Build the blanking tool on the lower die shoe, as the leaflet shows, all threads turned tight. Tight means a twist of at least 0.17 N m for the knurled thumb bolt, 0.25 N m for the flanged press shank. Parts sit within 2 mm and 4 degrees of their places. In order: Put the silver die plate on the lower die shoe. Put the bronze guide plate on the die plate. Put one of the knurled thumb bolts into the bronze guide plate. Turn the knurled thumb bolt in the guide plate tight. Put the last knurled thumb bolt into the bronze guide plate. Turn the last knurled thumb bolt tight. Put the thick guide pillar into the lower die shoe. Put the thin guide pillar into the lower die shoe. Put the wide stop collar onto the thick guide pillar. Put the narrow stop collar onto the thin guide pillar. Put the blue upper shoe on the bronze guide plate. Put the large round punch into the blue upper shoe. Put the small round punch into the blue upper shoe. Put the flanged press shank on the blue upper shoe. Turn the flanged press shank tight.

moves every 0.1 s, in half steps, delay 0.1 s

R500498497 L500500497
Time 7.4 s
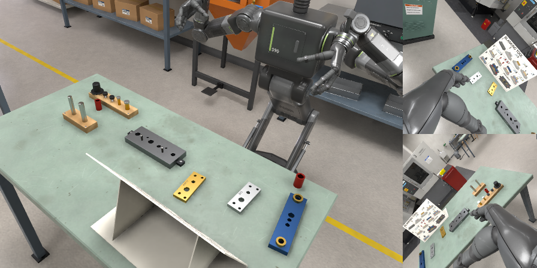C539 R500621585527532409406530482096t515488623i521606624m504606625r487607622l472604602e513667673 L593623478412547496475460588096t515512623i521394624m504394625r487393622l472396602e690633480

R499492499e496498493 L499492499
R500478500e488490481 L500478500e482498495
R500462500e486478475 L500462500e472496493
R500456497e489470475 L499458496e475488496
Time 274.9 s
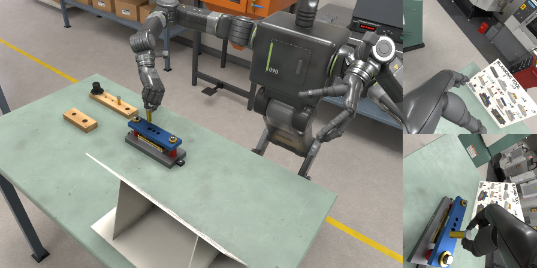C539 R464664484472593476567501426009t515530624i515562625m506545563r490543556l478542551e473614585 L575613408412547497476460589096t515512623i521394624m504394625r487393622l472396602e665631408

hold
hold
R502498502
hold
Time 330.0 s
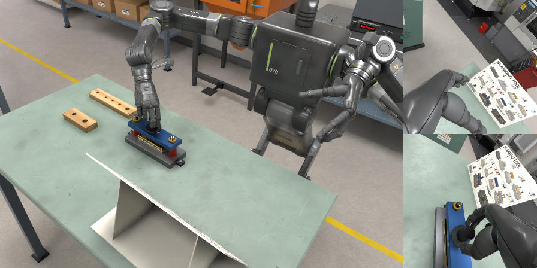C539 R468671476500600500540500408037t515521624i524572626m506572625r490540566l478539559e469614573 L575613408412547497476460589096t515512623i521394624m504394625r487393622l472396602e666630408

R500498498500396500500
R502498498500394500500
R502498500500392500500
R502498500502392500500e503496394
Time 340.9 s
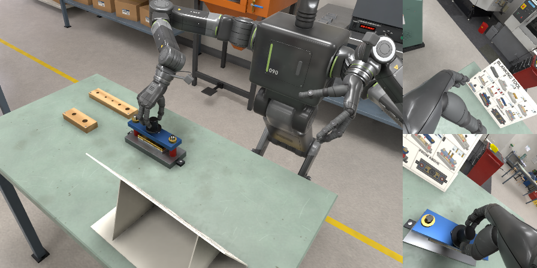C539 R468672476500600501437501423037t515521625i524572626m506572625r490542560l478540554e469612572 L575613408412547497476460589096t515512623i521394624m504394625r487393622l472396602e665631408

R500496500498418502500r500500502l500500502
R500496498498422500500r500500502
R500498498498424500500r500500502
R498496498498424500500r500500502l501500501
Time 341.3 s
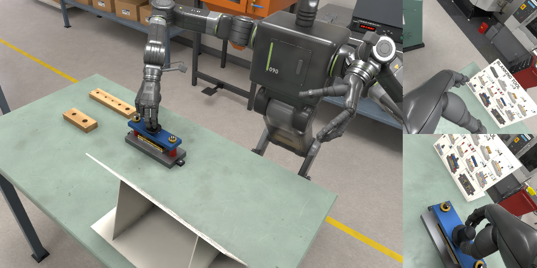C539 R468672476500600501485501401036t515521625i524572626m506572625r490541564l478540558e470613577 L575613408412547497476460589096t515512623i521394624m504394625r487393622l472396602e666630408

R500498500498422500500r500499501
R502500500498418500500r500499501
R502502500500410500500l500500501
R502500498500418500500
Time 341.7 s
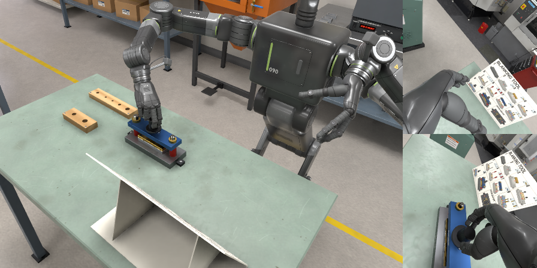C539 R468672476500600500547500412036t515521625i524572626m506572625r490540566l479539559e469615571 L575613408412547497476460589096t515512623i521394624m504394625r487393622l472396602e666630408

R502498498498452500500
R500498500500484500500
hold
R502498502
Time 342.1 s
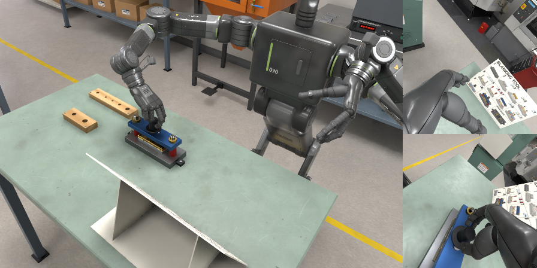C539 R468672475500600499576499436036t515521625i524572626m506572625r490540566l478539560e467616562 L575613408412547497476460588096t515512623i521394624m504394625r487393622l472396602e666630408

Rt500506500i500495500m500496500
Ri500494500m500495500
R502498500500502500500t500506500i500494500m500495500
R502498500500506500500t500501500i500494500m500495500
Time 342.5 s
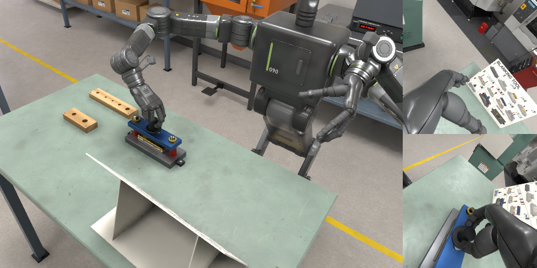C539 R468672476500600500577500436029t515525625i524568626m506569625r490540566l478539560e467616562 L575613408412547497476460589096t515512623i521394624m504394625r487393622l472396602e666630408

R502498500500510500500t500505498i499497499m500498499
R502500502500516502500t502519494i498491497m500493497r500500498l501500498
R502500502500524500500t504533488i498486495m500487494r500500497
R500498500500534500500t505537485i498482494m499484493l501500497
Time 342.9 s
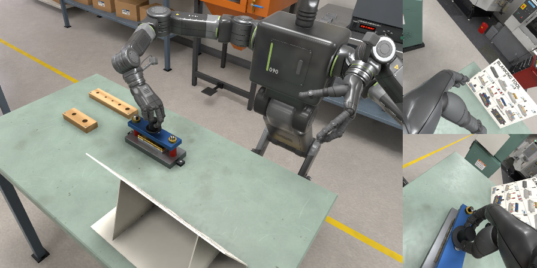C539 R468672476500600500572500430026t514526624i524566625m506567625r490540566l479539559e467616564 L575613408412547497476460589096t515512623i521394624m504394625r487393622l472396602e666630408

R500496500500540500500t506536485r500500497
R502496500498540500500m499483493r500500497l501500498
R502498500498542500500l500500498
R502498498500542500500r500500497l500500498
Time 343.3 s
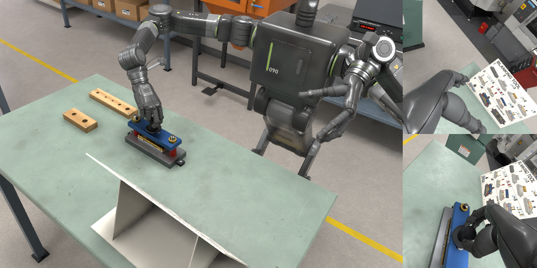C539 R468672476500600500551500414023t514528624i525565625m506567625r490540562l479539556e468616570 L575613408412547497476460589096t515512623i521394624m504394625r487393622l472396602e666630408

R502496498500542502500
R500496500500542502500t507535485r500501497l500501498
R500496500500536500500
hold
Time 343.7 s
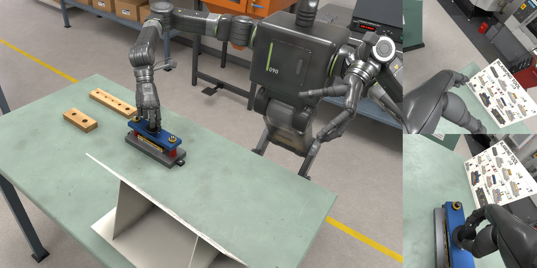C539 R468672476500600500522500402023t514528624i525565625m506567625r490540559l479540554e470616575 L575613408412547497476460589096t515512623i521394624m504394625r487393622l472396602e666630408

R502496500500506500500i496482493r500501498l500501498
hold
hold
R500496500500512500500r500501499
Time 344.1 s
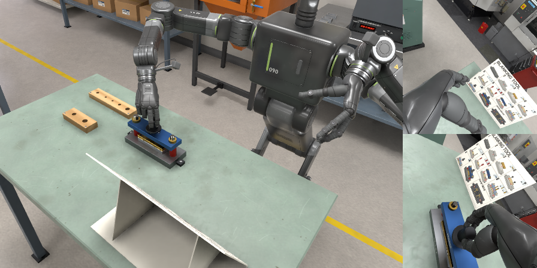C539 R468672476500600500513500401023t514528624i525565625m506567625r490541557l478541552e470616576 L575613408412547497476460589096t515512623i521394624m504394625r487393622l472396602e666630408

R500496500500526500500e505490505
R502496500500532500500
R500496500500532500500t506530489i496484495m500485494r499501499
R500496500500532500500t507533486i496483494m499483493
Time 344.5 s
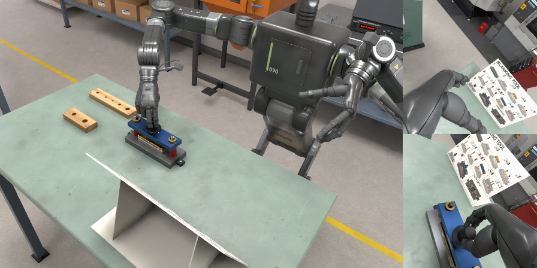C539 R468672476500600500499500400023t514528624i525565625m506567625r490542556l478541551e470614577 L575613408412547497476460589096t515512623i521394624m504394625r487393622l472396602e666630408

R500496500500530500500t507535485i496482493
R500496500500520500500i496481493
hold
hold
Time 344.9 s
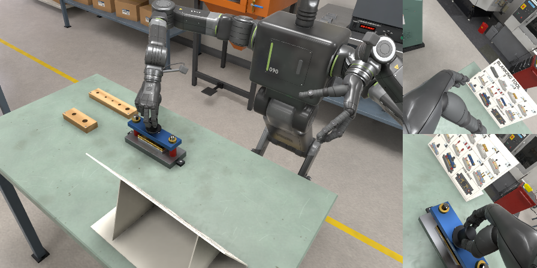C539 R468672476500600500480500402023t514528624i525565625m505567625r489543556l478541551e470614577 L575613408412547497476460589096t515512623i521394624m504394625r487393622l472396602e666630408

hold
R500496502500512502500
R500496502500526502500
R500496502500532500500
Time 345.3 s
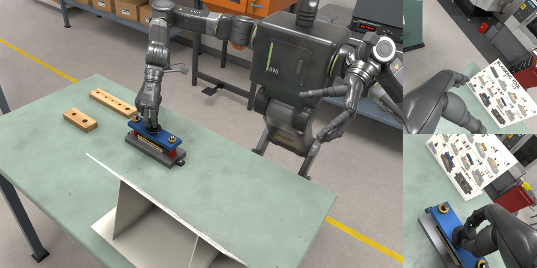C539 R468672475500600500476500403023t514528624i524565625m505567625r489543556l478541551e470614577 L575613408412547497476460589096t515512623i521394624m504394625r487393622l472396602e666630408

R498496502500530500500
R498496502500520500500
hold
hold
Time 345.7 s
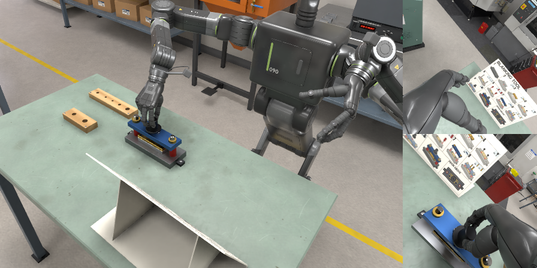C539 R468672475500600499458499409023t512528624i524565625m505567625r489543556l478541551e470614576 L575613408412547497476460589096t515512623i521394624m504394625r487393622l472396602e666630408

R498498502500514500500t511535485m500482492
R498498502500524500500
R498496502502520500500
hold
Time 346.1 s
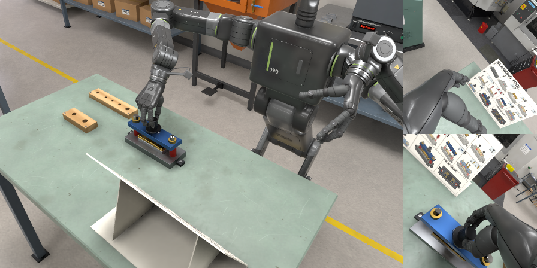C539 R469672475500600499451499413023t512528624i524565625m506567625r489543556l478541551e470614575 L575613408412547497476460589096t515512623i521394624m504394625r487393622l472396602e666630408

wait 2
Rt510527490i497486495m500486494
R497494503t504510498i499495499m500495499
R499492504t500499500i500501500m500501500
R499490504t500499500i500501500
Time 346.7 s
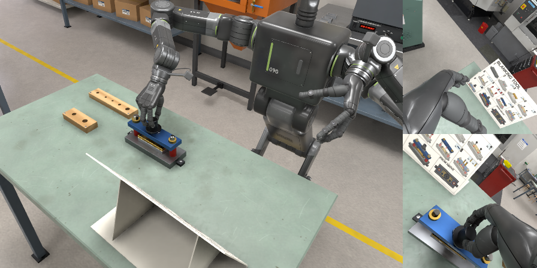C539 R468672475500600500448500415024t511528624i524565625m506568625r489543556l478541551e470614574 L575613408412547497476460589096t515512623i521394624m504394625r487393622l472396602e666630408

R500492502t500499500i500501500m500502500
Rt500499500i500501500m500502500
Rt500494500i499505500m500505500r500499501l500499501
Rt502492500i499508500m500506500r500499502l500499504
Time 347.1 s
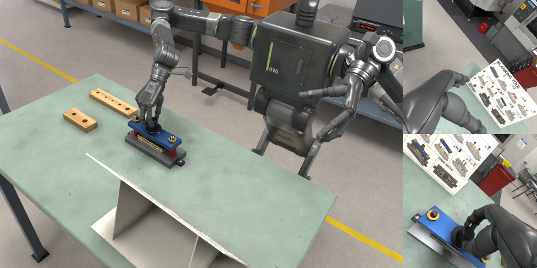C539 R468671475500600500447500415029t512525624i525568626m506570626r489543556l478541551e470614574 L575613408412547497476460589096t515512623i521394624m504394625r487393622l472396602e666630408

Rt503494500m500504500r500500505l500499503
Rt503498500i500503500m500501500r500499504l501499505
Rr500499507l501499504
R502500498i500499500l501500503
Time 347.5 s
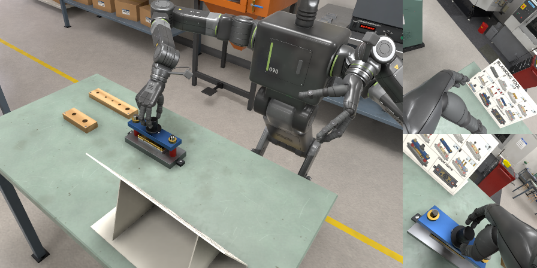C539 R468671476500600500447500415042t514519624i524575626m506575626r490542560l478540555e470614574 L575613408412547497476460589096t515512623i521394624m504394625r487393622l472396602e666630408

Rr500499504
Rl501500502
hold
hold
R500472502
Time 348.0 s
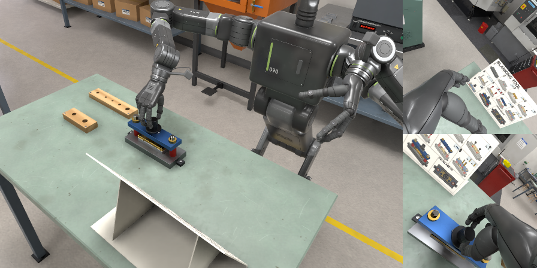C539 R468671475500600500447500415041t515519624i524574626m506575626r490540566l479540559e469614574 L575613408412547497476460589096t515512623i521394624m504394625r487393622l472396602e666630408

R497446503498500502500
R488426516492500508500e511484531
R476424532487500513500
R465440547481500520500
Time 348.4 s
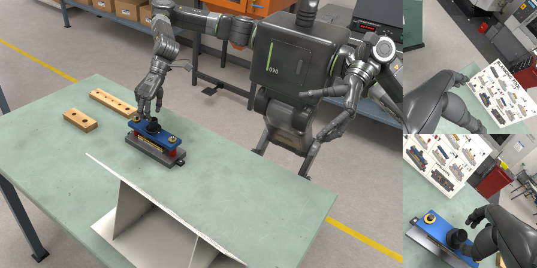C539 R467662476498600497447496415041t515519624i524574626m506575626r490540566l479539559e471612577 L575613408412547497476460589096t515512623i521394624m504394625r487393622l472396602e666630408

R454468557476500523500
R451482561473500527500
R452486557476500525500
R463490545481500520500
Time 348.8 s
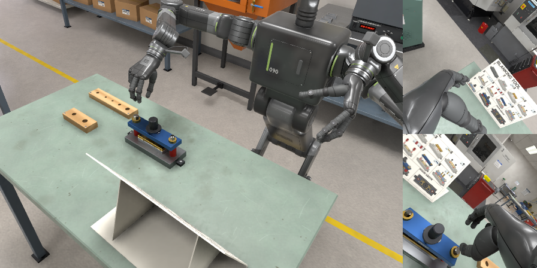C539 R457653487481596481449474418041t515519624i524574626m506575626r490540566l479539559e478617595 L575613408412547497476460589096t515512623i521394624m504394625r487393622l472396602e666630408

R475492527487500513500
R489496514494500507500
hold
R498500498
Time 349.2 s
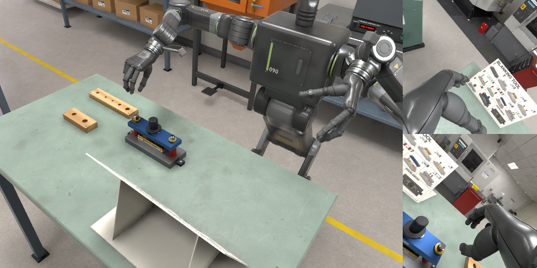C539 R451652494471591471453460421041t515519624i524574626m506575626r490540566l479539559e485621605 L575613408412547497476460589096t515512623i521394624m504394625r487393622l472396602e666630408

R498500498500500500500
hold
hold
hold
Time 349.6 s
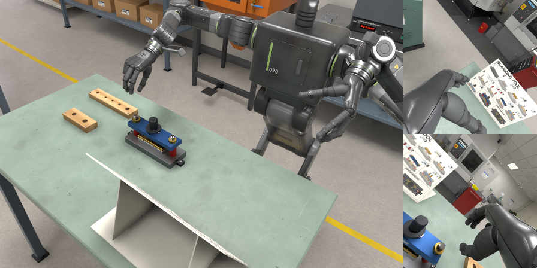C539 R451652494471591471453460421041t515519624i524574626m506575626r490540566l479539559e486621605 L575613408412547497476460589096t515512623i521394624m504394625r487393622l472396602e666630408

hold
hold
hold
hold
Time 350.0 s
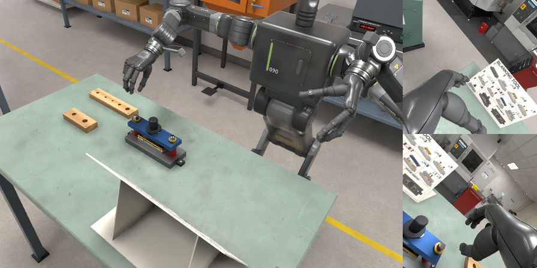C539 R451652494471591471453460421041t515519624i524574626m506575626r490540566l479539559e486621605 L575613408412547497476460589096t515512623i521394624m504394625r487393622l472396602e666630408

hold
hold
hold
hold
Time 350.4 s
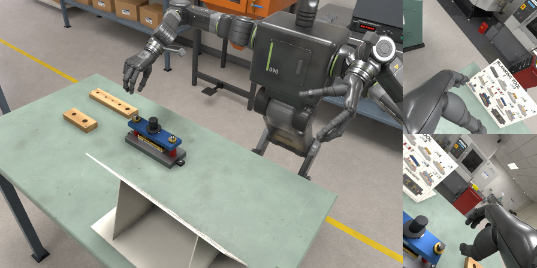C539 R451652494471591471453460421041t515519624i524574626m506575626r490540566l479539559e486621605 L575613408412547497476460589096t515512623i521394624m504394625r487393622l472396602e666630408

done
